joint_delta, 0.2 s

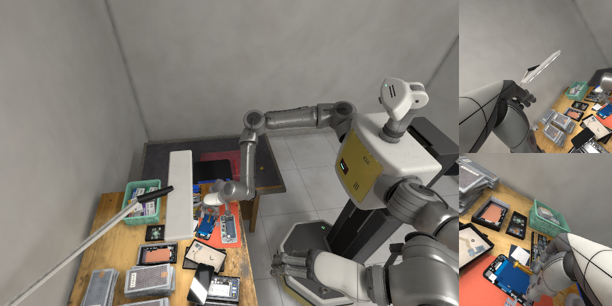R joints 77 31 -96 92 43 -77 115, 707 -49 103, 0 0 -100, 92 -39 0, 0, tips 18 42 122, 19 60 123, 7 49 68, -11 46 60. L joints 104 119 -79 129 112 -43 8, 514 402 545, 33 -18 -93, -82 43 -38, 104, tips 9 10 133, 25 -112 135, 6 -113 135, -11 -113 131. Torso joints 723. Camera 701 577 1124, -9 -71 -70, -99 13 0

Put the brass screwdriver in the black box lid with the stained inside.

R504489496484484563431500t500507497i501493497m500500500r500500500
